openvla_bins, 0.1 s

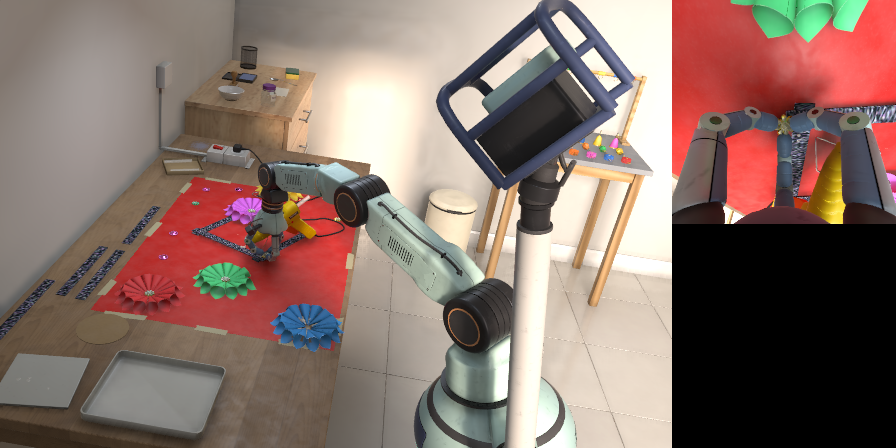R -196 90 1871, -15 88 45, -45 -47 76, 16, tips 0 -16 133, 14 8 131, -14 9 132. Base. Camera 1722, 13 -88 -45

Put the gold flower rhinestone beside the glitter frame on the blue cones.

134 128 115 128 128 128 22 128 128 128 128 128 128 127 127 128 128 128 128
